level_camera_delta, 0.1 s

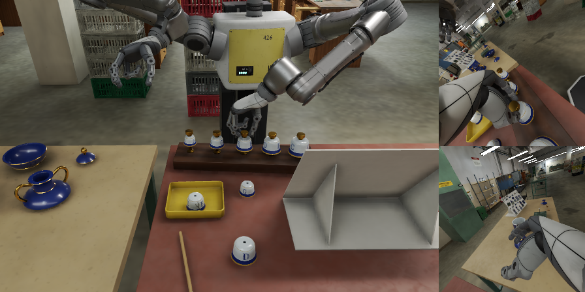R -237 323 861, 4 65 -76, -100 0 -5, 63, tips 12 11 134, 26 90 135, 7 91 135, -11 44 71. L 75 524 931, 0 100 0, 99 0 -14, 22, tips 15 -29 134, 26 -66 136, 7 -68 135, -11 -44 71. Base. Camera 1505, 0 53 85, 100 1 0

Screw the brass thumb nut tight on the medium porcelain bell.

R500500500500500500501t500500500i500500500r500500500 L501500500500530500482t501484496i499506497m499509497r500500498 B500500500
